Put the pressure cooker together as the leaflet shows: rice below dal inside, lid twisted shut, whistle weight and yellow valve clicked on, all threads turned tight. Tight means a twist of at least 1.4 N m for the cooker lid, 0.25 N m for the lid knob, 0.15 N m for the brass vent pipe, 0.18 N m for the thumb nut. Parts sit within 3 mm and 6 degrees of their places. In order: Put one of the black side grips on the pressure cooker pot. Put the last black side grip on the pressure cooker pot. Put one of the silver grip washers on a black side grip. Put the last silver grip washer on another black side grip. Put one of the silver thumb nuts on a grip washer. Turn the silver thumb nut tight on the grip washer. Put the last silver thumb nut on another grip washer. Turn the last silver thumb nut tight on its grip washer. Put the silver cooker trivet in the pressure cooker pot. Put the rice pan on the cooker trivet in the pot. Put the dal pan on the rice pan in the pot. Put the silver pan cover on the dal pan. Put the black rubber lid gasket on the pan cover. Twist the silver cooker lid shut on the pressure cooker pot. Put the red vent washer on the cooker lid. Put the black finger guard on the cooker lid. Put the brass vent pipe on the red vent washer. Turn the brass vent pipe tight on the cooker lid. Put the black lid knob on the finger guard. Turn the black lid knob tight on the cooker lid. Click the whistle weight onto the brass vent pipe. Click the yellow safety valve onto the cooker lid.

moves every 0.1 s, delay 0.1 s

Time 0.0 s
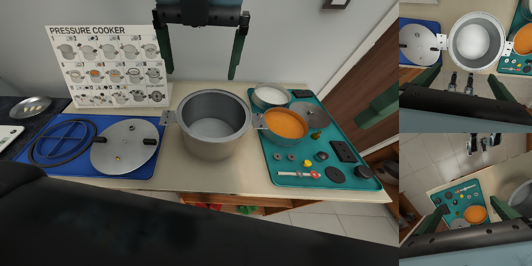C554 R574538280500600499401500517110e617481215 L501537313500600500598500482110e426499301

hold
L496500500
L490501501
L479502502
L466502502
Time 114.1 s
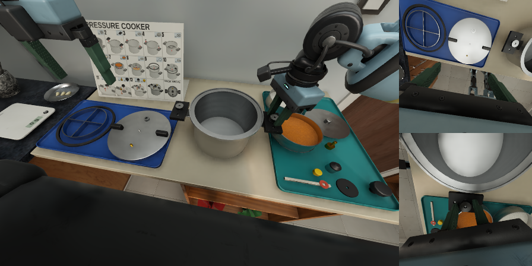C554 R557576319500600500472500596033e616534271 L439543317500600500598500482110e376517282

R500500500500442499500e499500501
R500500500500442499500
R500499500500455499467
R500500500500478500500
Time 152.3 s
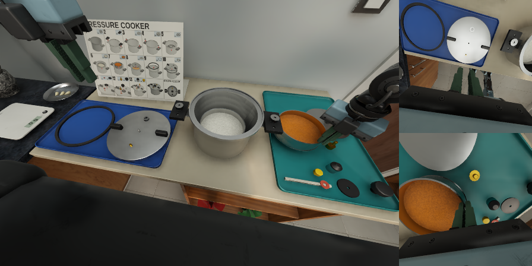C554 R602592310500600499564499423003e637535242 L441542316500600500598500482014e377518284

R497451501e496480501
R496451501
R495455500501501500500
R488462501
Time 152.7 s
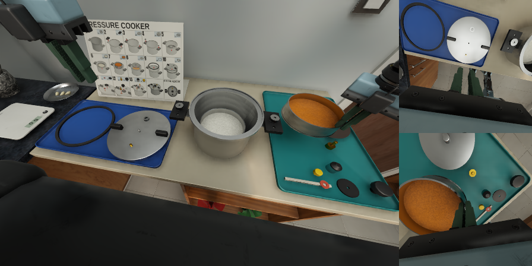C554 R601572310500600499565499424003e635527243 L441542316500600500598500482014e377518284

R478471502
R466480503
R456487504e485487520
R451493504e482486522
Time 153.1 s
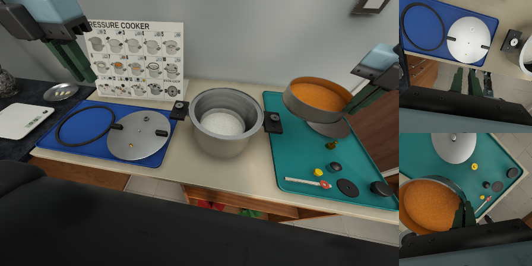C554 R592559311501600499564499423003e631521248 L441542316500600500598500482014e377518284

R449497504e481489523
R449498503e479491524
R449498504e477491524
R449499504e474490524
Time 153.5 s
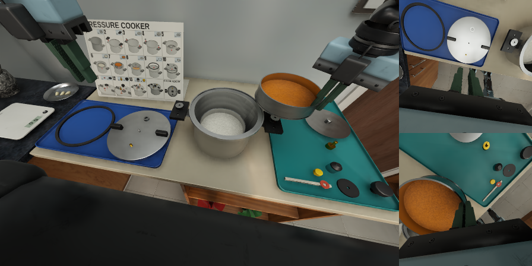C554 R570557313501600499564499423003e622516258 L441542316500600500598500482014e377518284

R449499504501500502500
R449499503
R451499503
R457499503
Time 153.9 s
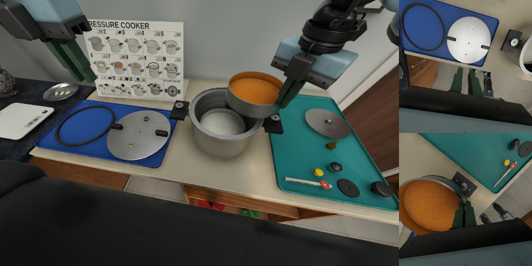C554 R549557314500600499564499423003e610512269 L441542316500600500598500482014e377518284

R466499503
R477499502
R487499501
R494499501
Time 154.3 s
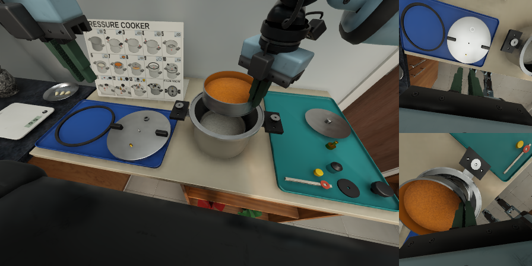C554 R534557315501600499564499423003e599511276 L441542316500600500598500482014e377518284

R497499500
R498499500
hold
hold
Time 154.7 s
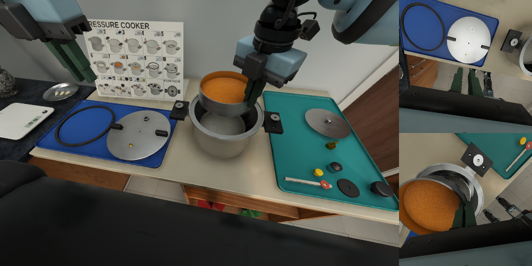C554 R532558315500600499564499423003e598511277 L441542316500600500598500482014e377518284

hold
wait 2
R501502495
R502508490
R502517488501500501500
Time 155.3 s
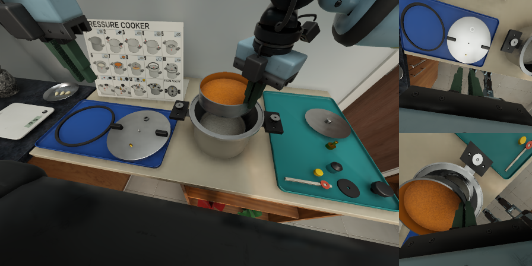C554 R532559314500600500564499423003e598511277 L441542316500600500598500482014e377518284

R501524489
R501528494e506511501
R500529498501499501500e504511502
R499528499e502511503
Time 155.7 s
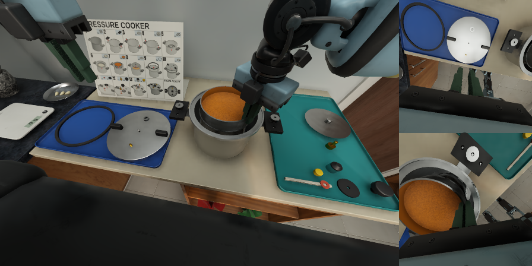C554 R533570311500600500564500423003e601515276 L441542316500600500598500482014e377518284

R500524500
R500517500
R500510500
R500504500
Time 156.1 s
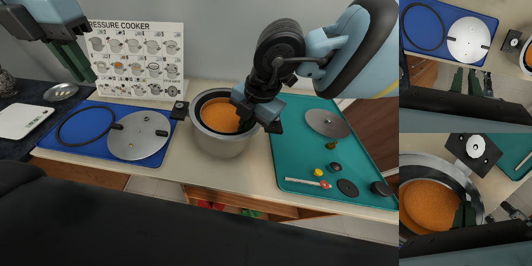C554 R533580311500600500564500423003e602520278 L441542316500600500598500482014e377518284

hold
hold
hold
R499499500
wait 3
R500500501
R500501501
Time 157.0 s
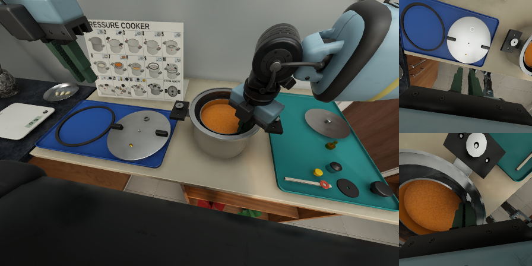C554 R533581311500600500564500423003e602521278 L441542316500600500598500482014e377518284

R500501501
R500501500
R500501500
R500502500500500500510
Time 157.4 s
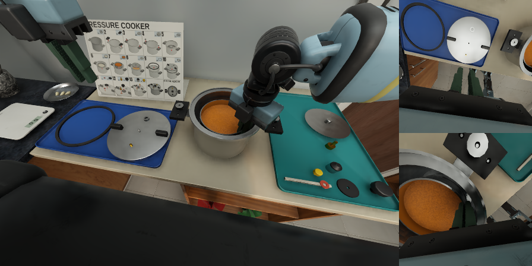C554 R533582311500600500564500424003e602521278 L441542316500600500598500482014e377518284

R499501501500500500506
hold
hold
hold
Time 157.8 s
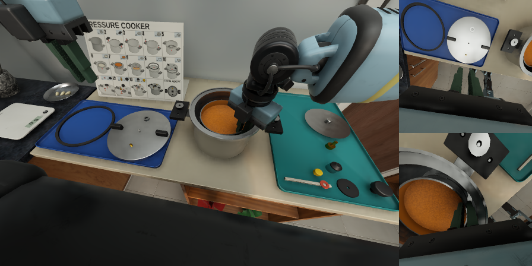C554 R532582311500600500564500424008e602521279 L441542316500600500598500482014e377518284

hold
hold
R500493500
R500484500
R501472501
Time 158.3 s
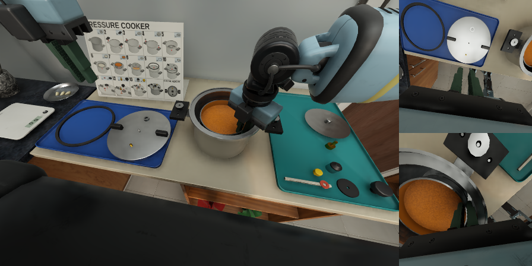C554 R532581311500600500564500424008e602521278 L441542316500600500598500482014e377518284

R504465501500500500528
R513468504500499500500
R524478507500498500500
R539490512500496500500
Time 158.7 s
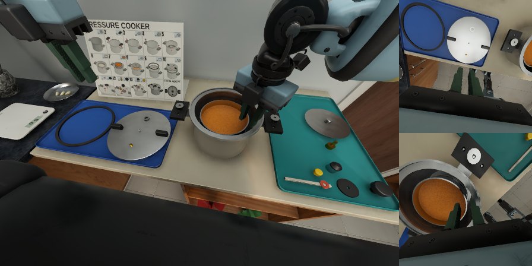C554 R535569312500600500565500424030e603516276 L441542316500600500598500482014e377518284

R551499515500495500500
R558504517500494499500e528508480
R558506517500494499500
R557510517500494499500
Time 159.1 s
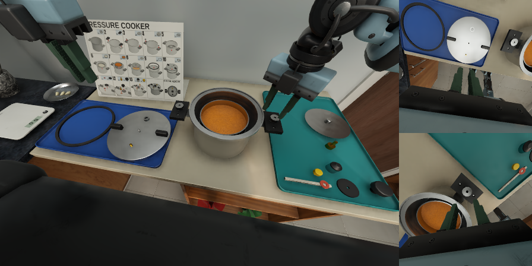C554 R555567318500600500570500429036e614518269 L441542316500600500598500482014e377518284

R556516516500494500500
R556521516500494500500
R555522516500494499500
R554522516500494499500
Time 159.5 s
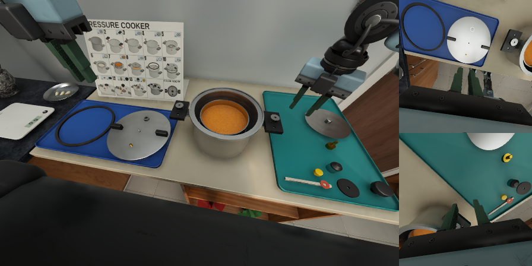C554 R579573325499600500576500435036e623525262 L441542316500600500598500482014e377518284

R554522516501494499500e509512492
R555523516501495499500e506509495
R554522516500495500500
R553522516500494500500
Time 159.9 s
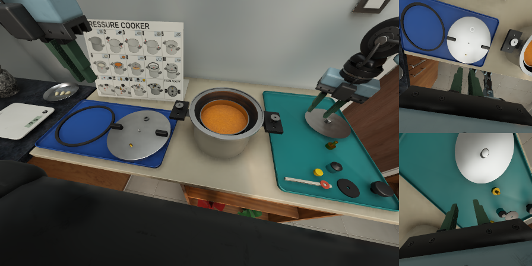C554 R602582331500600500581500442036e627530258 L441542316500600500598500482014e377518284

R550521515500494499500
R541517513501495499500
R530512510501497499500
R518507506
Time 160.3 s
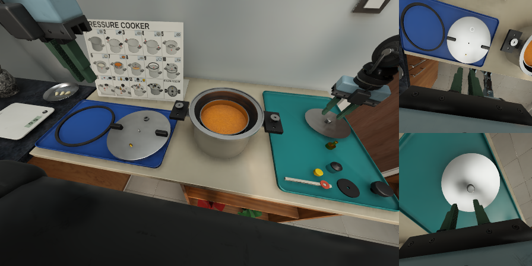C554 R623591337499600500586500448036e626535260 L441542316500600500598500482014e377518284

R509504503500499500500
R505502502500499500500
hold
hold
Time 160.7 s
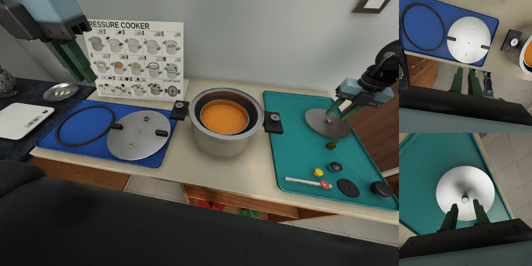C554 R629593339500600500587500450036e625537262 L441542316500600500598500482014e377518284

hold
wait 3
R500505501
R500511501
R500516501
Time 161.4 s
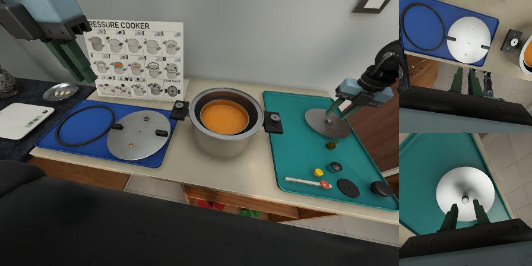C554 R629594339500600500587500450036e625537262 L441542316500600500598500482014e377518284

R500517500
R500514500
R500509500
R500505500
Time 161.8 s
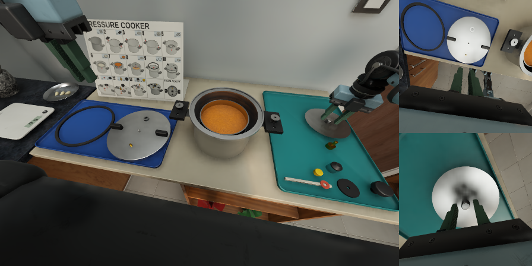C554 R629600339500600500587500450036e624540263 L441542316500600500598500482014e377518284

hold
hold
R499500500
hold
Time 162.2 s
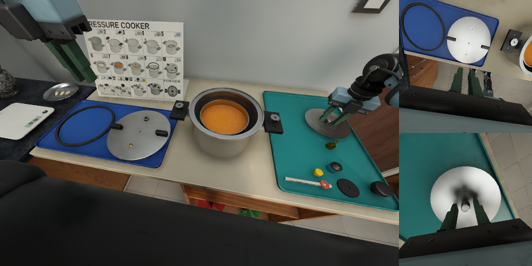C554 R629602339500600500587500450036e624540263 L441542316500600500598500482014e377518284

R500500500
hold
hold
R500500500500500500464
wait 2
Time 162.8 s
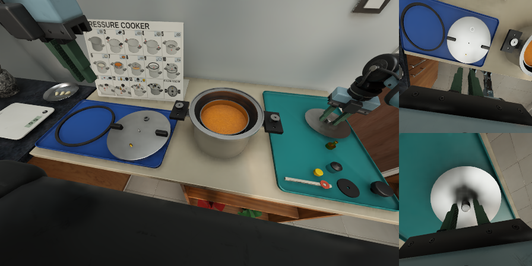C554 R629602339500600500587500450029e624540263 L441542316500600500598500482014e377518284

hold
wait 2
R500493500
R499485500
R495475499
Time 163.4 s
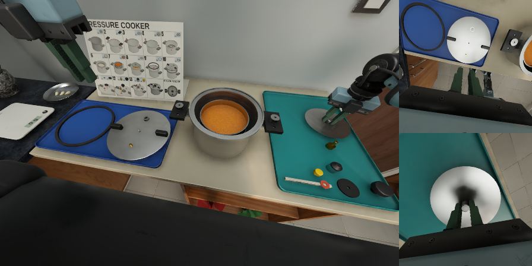C554 R629601339500600500587500450018e624540263 L441542316500600500598500482014e377518284

R489468497
R475465495
R461468492e502482494
R452470490500500500500e500481497
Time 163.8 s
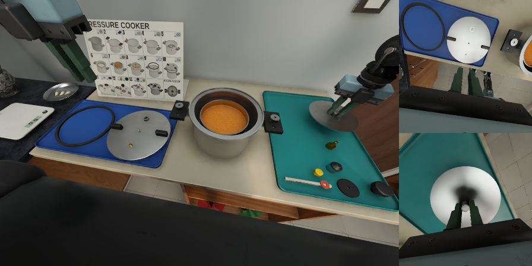C554 R623589338500600500587500450018e625535261 L441542316500600500598500482014e377518284

R449469489
R448469489
R448470489
R448471490
